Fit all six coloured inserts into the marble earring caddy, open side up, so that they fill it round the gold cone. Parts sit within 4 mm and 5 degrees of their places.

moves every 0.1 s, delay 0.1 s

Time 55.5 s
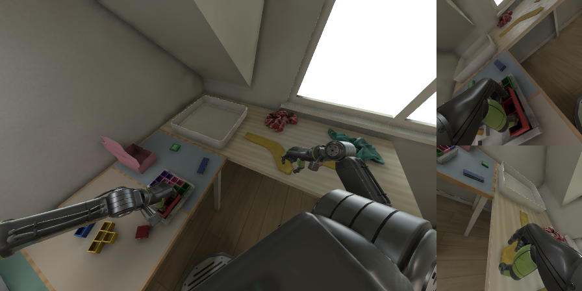C547 R578642347500600500441500581029t514516624i515577625m507543574r490540566l478539560e602609256 L445654309500600499449499414020t515478624i515431625m507455562r490458556l478459551e380573244

L499504501
L499504500
L499505499
L499505499
L500505499
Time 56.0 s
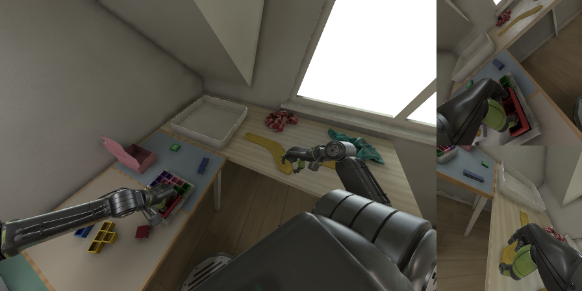C547 R578642347500600500441500581029t514516624i515577625m507543574r490540566l478539560e602609256 L445657309500600499449499414020t515478624i515431625m507455562r490458556l478459551e381574244

L500504498
L500504498
L500505498
L500505498
L500503498
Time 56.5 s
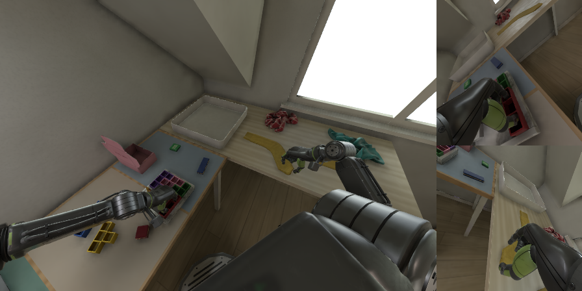C547 R578642347500600500441500581029t514516624i515577625m507543574r490540566l478539560e602609256 L445660309500600499449499414020t515478624i515431625m507455562r490458556l478459551e381577244

L500502499
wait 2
Lt500489498i501510498r500499500
Lt500495499i501504499
Lt500501500i500499500r500501500
Lt500503500i500497500r500501500
Lt500504500i500496500
